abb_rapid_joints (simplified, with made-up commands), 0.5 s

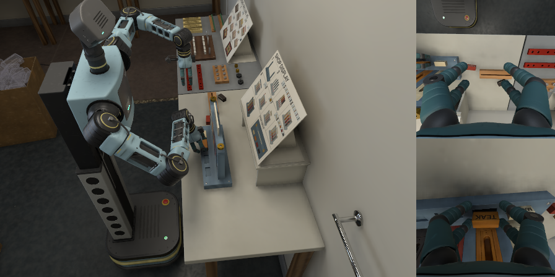R joints 48 16 -89 102 28 -81 0, 390 36 53, 34 9 -94, 1 99 10, 45, tips 19 -30 131, 19 30 131, -19 31 131, -19 -31 131. L joints 119 87 -121 131 90 -87 -46, 351 320 241, -1 0 -100, 0 100 0, 60, tips 18 38 131, 19 -38 131, -19 -39 131, -19 38 131. Torso joints 784. Base. Camera 369 -977 1180, 4 68 -73, 99 -10 -4
T_ROB_R: MoveAbsJ [48.0,16.4,-89.2,102.0,28.4,-81.2,-0.3], v10, fine, tool0;
T_ROB_R: g_MoveTo 44.6;
T_ROB_R: Set_thumb [18.5,-30.3,131.0];
T_ROB_R: Set_index [18.6,30.5,131.1];
T_ROB_R: Set_middle [-18.6,31.0,131.3];
T_ROB_R: Set_ring [-18.6,-30.9,131.2];
T_ROB_L: MoveAbsJ [118.6,86.9,-121.1,131.0,89.6,-87.3,-46.3], v10, fine, tool0;
T_ROB_L: g_MoveTo 60.1;
T_ROB_L: Set_thumb [18.3,38.1,131.2];
T_ROB_L: Set_index [18.6,-38.2,131.1];
T_ROB_L: Set_middle [-18.6,-39.0,131.3];
T_ROB_L: Set_ring [-18.6,37.8,130.7];
Set_torso [783.7];
Set_base [0.0,0.0,0.0];

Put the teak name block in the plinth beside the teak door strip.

T_ROB_R: MoveAbsJ [48.6,12.0,-90.2,97.2,29.8,-86.3,-1.4], v40, fine, tool0;
T_ROB_R: g_MoveTo 44.9;
T_ROB_R: Set_thumb [18.5,-30.1,131.5];
T_ROB_R: Set_index [18.6,30.8,131.1];
T_ROB_R: Set_middle [-18.6,22.2,130.1];
T_ROB_R: Set_ring [-18.6,-23.0,129.9];
T_ROB_L: MoveAbsJ [118.6,86.8,-121.1,131.0,89.7,-87.3,-46.2], v10, fine, tool0;
T_ROB_L: g_MoveTo 60.5;
T_ROB_L: Set_thumb [18.3,38.3,131.2];
T_ROB_L: Set_index [18.6,-38.5,131.1];
T_ROB_L: Set_middle [-18.6,-39.1,131.4];
T_ROB_L: Set_ring [-18.6,38.1,130.7];
Set_base [0.1,0.2,0.0];
